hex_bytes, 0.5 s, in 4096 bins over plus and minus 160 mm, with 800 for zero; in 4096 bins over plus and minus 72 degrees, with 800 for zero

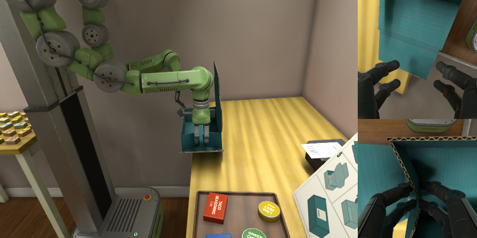R 41 485 766, -5 100 0, 6 0 100, 0, tips 20 -6 144, 18 9 145, -18 7 144, -18 -8 144. L 9 460 1121, 30 95 6, -94 30 -17, 59, tips 18 38 146, 18 -38 146, -18 -38 146, -18 38 146. Base. Camera 521, -5 44 89, 99 10 0

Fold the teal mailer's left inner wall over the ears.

800800800800800800FFF8008008008008008008008008008008008005EF873A2988A7F77FC867800800800800800800800800800800800800800800800
